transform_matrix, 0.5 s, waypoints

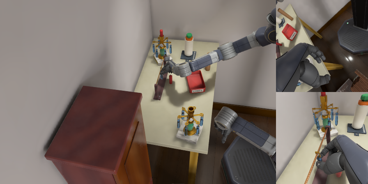R 635 -366 93, 65 -21 -73, -31 -95 0, 1, tips 15 35 124, 16 57 126, 6 44 68, -10 41 61, -21 40 55. L 404 169 142, 8 19 -98, 37 91 21, 40, tips 15 -19 124, 23 -74 125, 6 -74 125, -10 -40 66, -21 -39 60. Base. Camera 724 829 1215, 5 -68 -73, -99 5 -11
right matrix: 0.696 -0.314 0.646 0.635 -0.231 -0.950 -0.212 -0.366 0.680 -0.002 -0.734 0.093; gripper: 0.001; thumb: 0.015 0.035 0.124; index: 0.016 0.057 0.126; middle: 0.006 0.044 0.068; ring: -0.010 0.041 0.061; little: -0.021 0.040 0.055
left matrix: -0.926 0.368 0.082 0.404 0.377 0.906 0.192 0.169 -0.004 0.209 -0.978 0.142; gripper: 0.040; thumb: 0.015 -0.019 0.124; index: 0.023 -0.074 0.125; middle: 0.006 -0.074 0.125; ring: -0.010 -0.040 0.066; little: -0.021 -0.039 0.060
base: 0.000 0.000 0.000

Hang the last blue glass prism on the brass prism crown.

right matrix: 0.696 -0.314 0.646 0.631 -0.231 -0.950 -0.212 -0.364 0.680 -0.002 -0.733 0.103; gripper: 0.000; thumb: 0.015 0.039 0.123; index: 0.017 0.053 0.124; middle: 0.006 0.044 0.069; little: -0.020 0.039 0.055
left gripper: 0.041; thumb: 0.015 -0.018 0.124; index: 0.023 -0.075 0.125
